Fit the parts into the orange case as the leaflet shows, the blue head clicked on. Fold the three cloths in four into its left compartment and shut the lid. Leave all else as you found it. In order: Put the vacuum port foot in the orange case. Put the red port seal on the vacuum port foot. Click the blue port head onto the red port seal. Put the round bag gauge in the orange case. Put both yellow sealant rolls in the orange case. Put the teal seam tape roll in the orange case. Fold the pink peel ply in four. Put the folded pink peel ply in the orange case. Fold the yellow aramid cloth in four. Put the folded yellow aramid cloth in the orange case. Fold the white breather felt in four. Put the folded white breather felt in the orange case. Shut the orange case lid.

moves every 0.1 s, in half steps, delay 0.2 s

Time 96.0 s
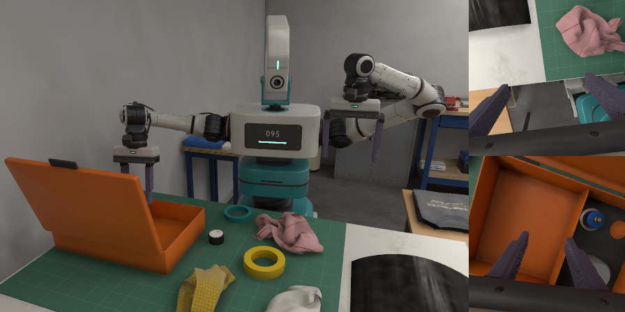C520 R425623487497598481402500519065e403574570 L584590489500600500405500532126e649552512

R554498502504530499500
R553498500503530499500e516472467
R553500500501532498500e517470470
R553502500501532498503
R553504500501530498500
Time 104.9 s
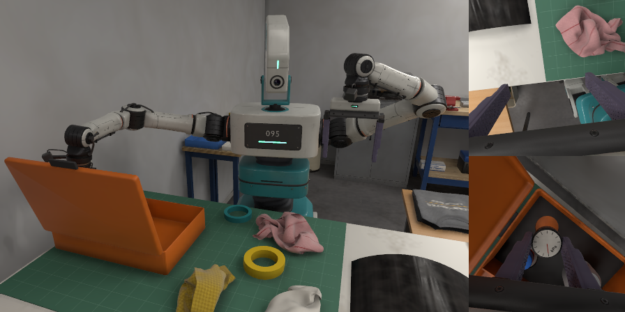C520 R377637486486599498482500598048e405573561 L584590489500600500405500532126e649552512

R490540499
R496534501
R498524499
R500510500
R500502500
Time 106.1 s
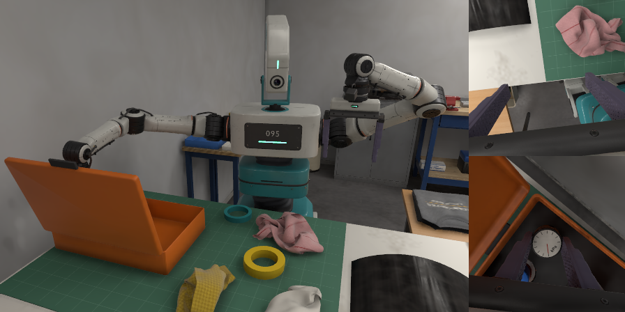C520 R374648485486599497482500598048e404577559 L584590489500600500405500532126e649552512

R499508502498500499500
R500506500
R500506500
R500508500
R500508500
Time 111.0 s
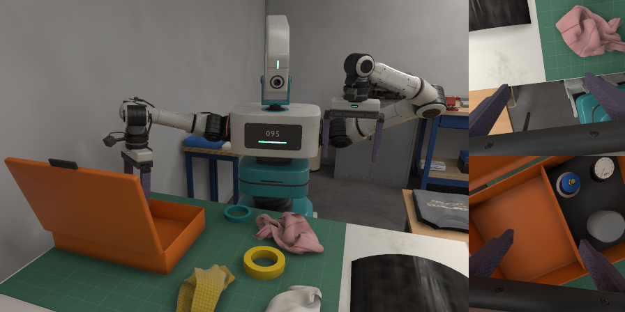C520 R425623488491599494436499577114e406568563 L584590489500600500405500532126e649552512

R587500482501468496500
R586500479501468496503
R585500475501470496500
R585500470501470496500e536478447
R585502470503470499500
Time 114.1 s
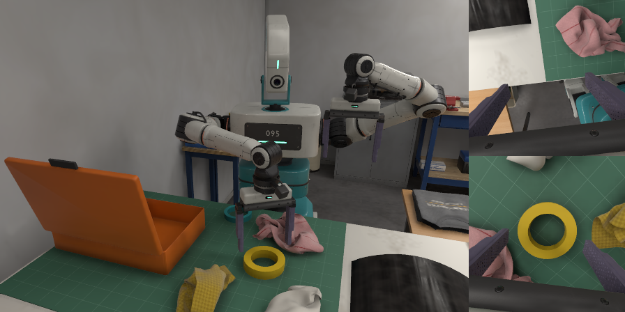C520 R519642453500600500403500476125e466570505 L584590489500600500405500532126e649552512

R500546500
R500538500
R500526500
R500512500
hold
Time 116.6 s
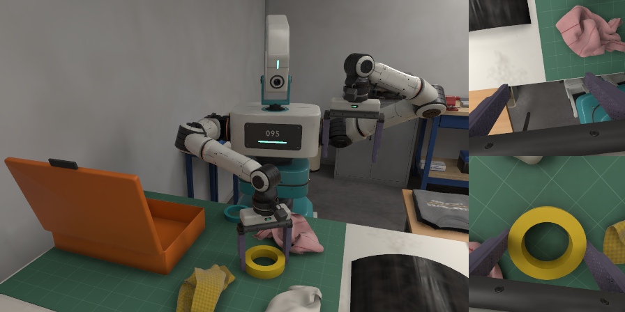C520 R519655453500600500403500476115e465577504 L584590489500600500405500532126e649552512

R497472501
R498478499
R500484500
hold
hold
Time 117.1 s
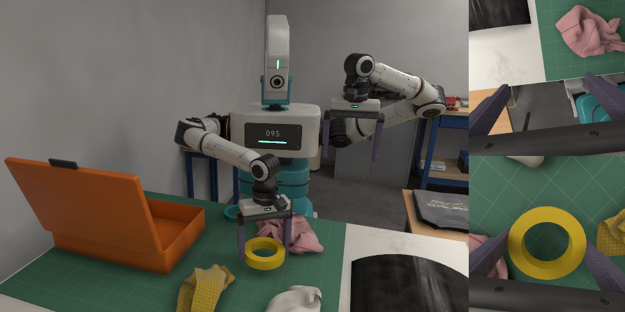C520 R519648453500600500403500476115e465573505 L584590489500600500405500532126e649552512

R500498500
hold
R497496501
R490482505
R480464510
R467446516e468462518
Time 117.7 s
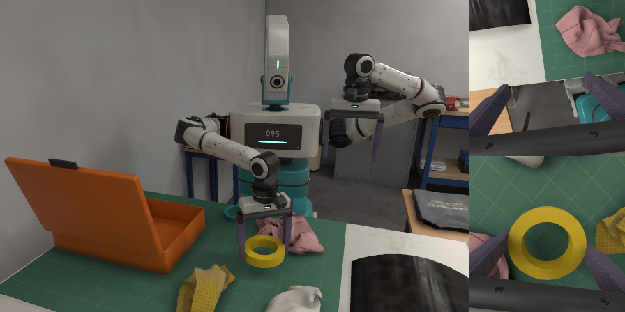C520 R519647453500600500403500476115e465573505 L584590489500600500405500532126e649552512

R457440521
R451448525
R448462528
R443474529
R439482529
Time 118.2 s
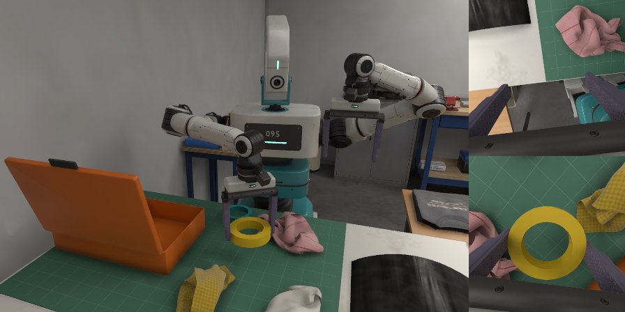C520 R508633458500600500403500476115e455565510 L584590489500600500405500532126e649552512

R434486532
R430486535
R430488537
R427490538
R425492537
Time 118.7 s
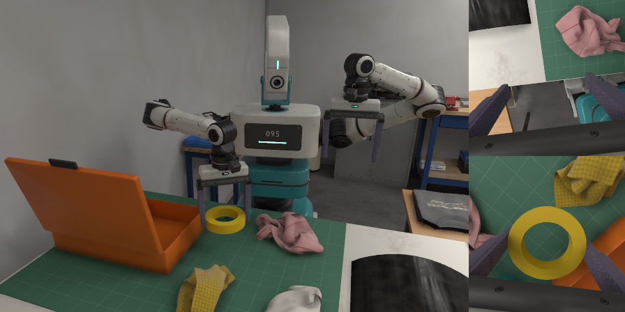C520 R490629467501600500403500476115e438562519 L584590489500600500405500532126e649552512

R425492537
R427494538e450502552
R428498536e454504554
R429498534
R429498534
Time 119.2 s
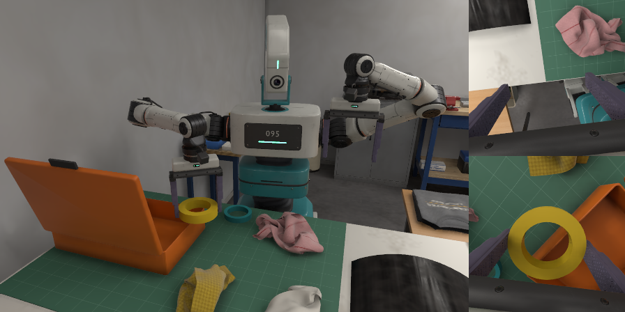C520 R470627478501600500403501476115e422563533 L584590489500600500405500532126e649552512

R426498535
R424500535
R424500535
R424500535
R424498535
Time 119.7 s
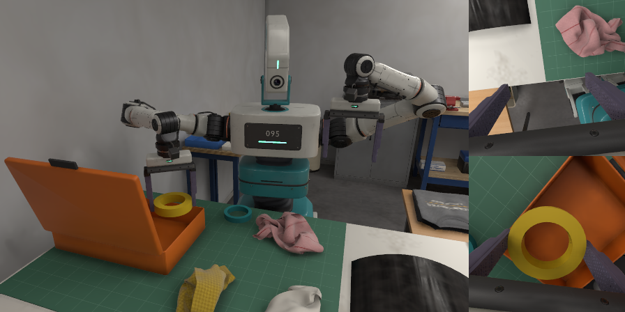C520 R449628487501600500403501476115e410568549 L584590489500600500405500532126e649552512

R424500535e480516557
R424500535
R425500533
R427500532
R427500532
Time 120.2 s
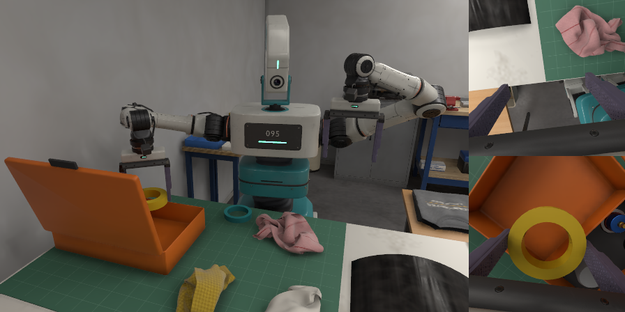C520 R428628497501600500403501476115e404574565 L584590489500600500405500532126e649552512

R430502530
R432502529
R438502527
R440504526
R445518525
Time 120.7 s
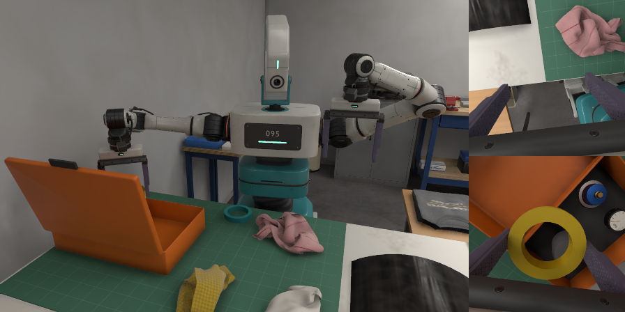C520 R408629506501600500403501476115e401580577 L584590489500600500405500532126e649552512

R452532523
R462536516
R475532510
R490518505
R497504501
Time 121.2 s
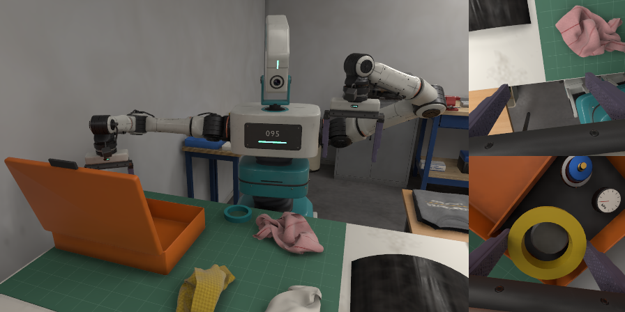C520 R395636511501600500403501476115e401585584 L584590489500600500405500532126e649552512

hold
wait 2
R503500499
R503504499
R501506498
R501506498
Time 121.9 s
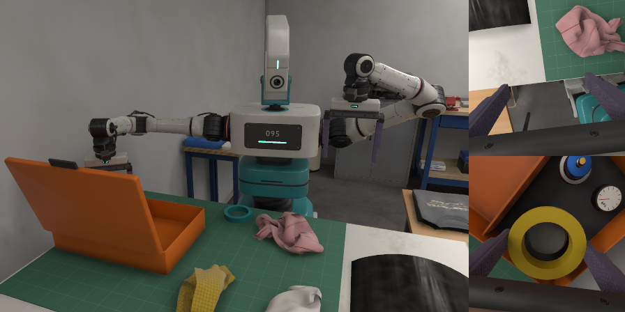C520 R395638512500600500403500476115e401586585 L584590489500600500405500532126e649552512

hold
hold
hold
R498502499
R498506499
R500508500
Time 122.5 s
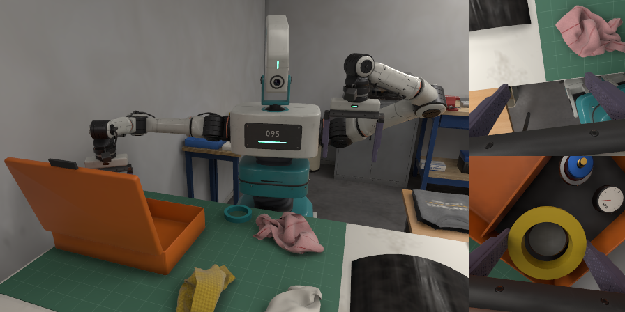C520 R395639511500600500403500476115e401586584 L584590489500600500405500532126e649552512

R500510500
R500510500
R500510500
R500508500
R500508500
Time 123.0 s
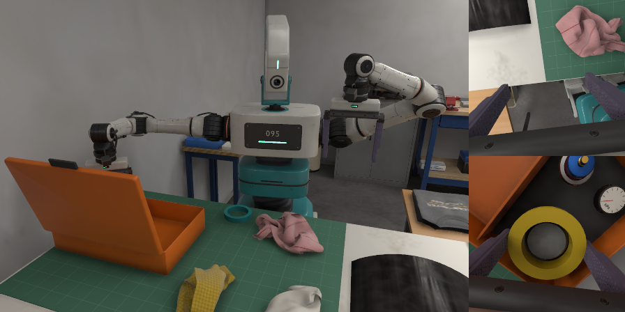C520 R395642511500600500403500476115e401586585 L584590489500600500405500532126e649552512

R500510500
R500510500
R500510500
R500510500
R500508500
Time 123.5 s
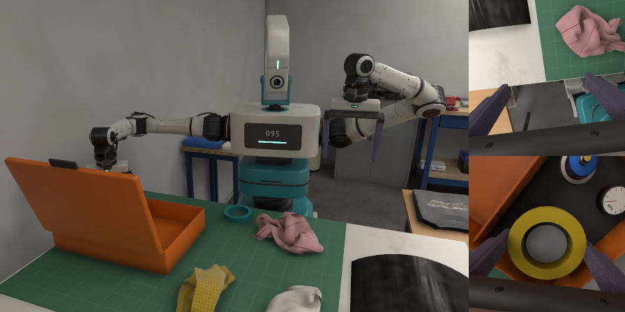C520 R395645511500600501403500476115e401587585 L584590489500600500405500532126e649552512

R500508500
R500510500
R500510500498500499500
R500510500
R502508501
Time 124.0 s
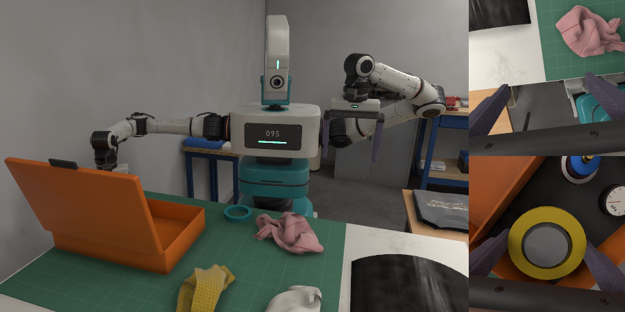C520 R395648511500600500403500476115e401587585 L584590489500600500405500532126e649552512

R502508501
R500510500
R500510500
R500510500
R500510500
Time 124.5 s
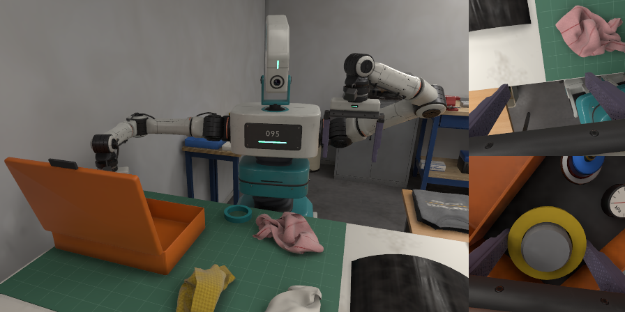C520 R395651511501600500403500476115e401588586 L584590489500600500405500532126e649552512

R500510500
R500508500
R500508500
R500510500
R500500500
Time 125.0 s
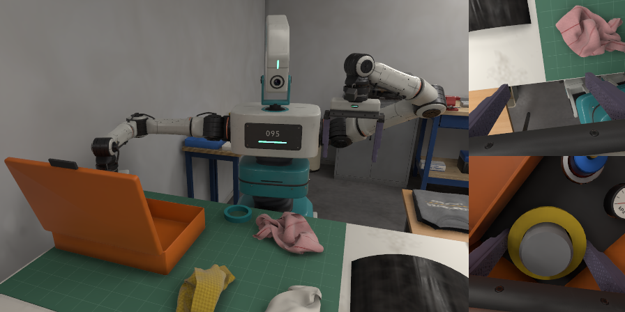C520 R395653511500600500403500476115e401588586 L584590489500600500405500532126e649552512

hold
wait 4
R500500500500500500510
R500500500500500500507
hold
hold
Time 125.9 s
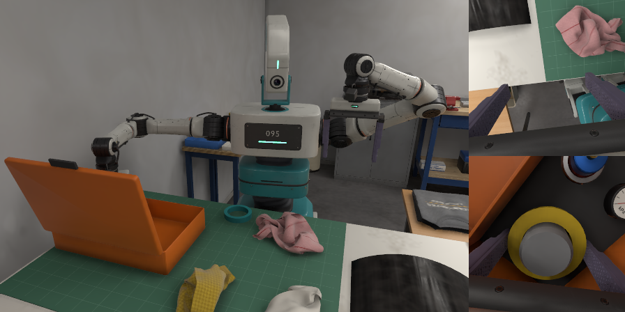C520 R395653511500600500403500476115e401588586 L584590489500600500405500532126e649552512

hold
hold
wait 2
R500478500
R500454500
R502432501
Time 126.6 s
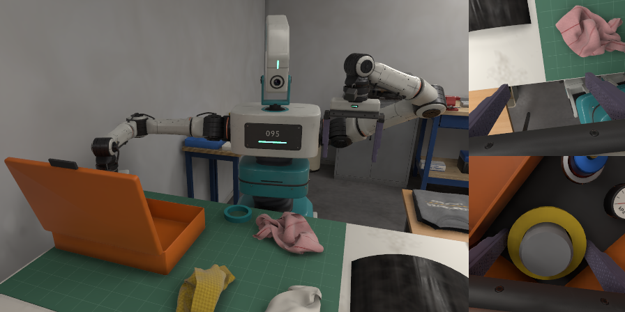C520 R395653511500600500403500476122e401588586 L584590489500600500405500532126e649552512

R506420500
R520412498
R537416498
R549446500
R556478503
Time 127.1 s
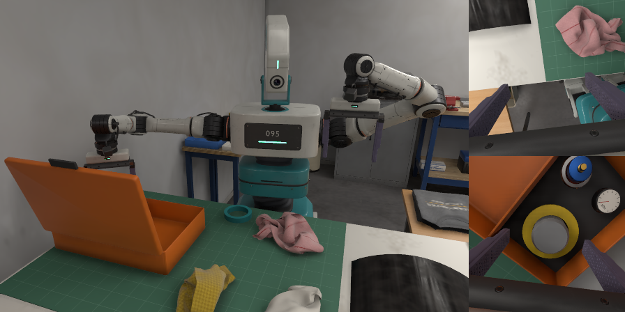C520 R398632511500600499403500476122e401586584 L584590489500600500405500532126e649552512

R566494504
R574500507
R581500510500502500500
R589500512
R593500514
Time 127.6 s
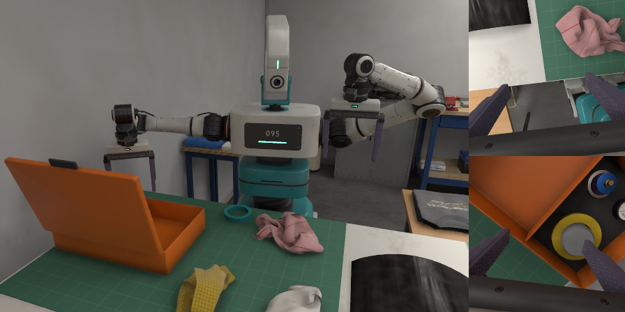C520 R415627512500600499403500476122e401584582 L584590489500600500405500532126e649552512

R597500515e503480480
R600500516
R600500516
R600500516
R598500516
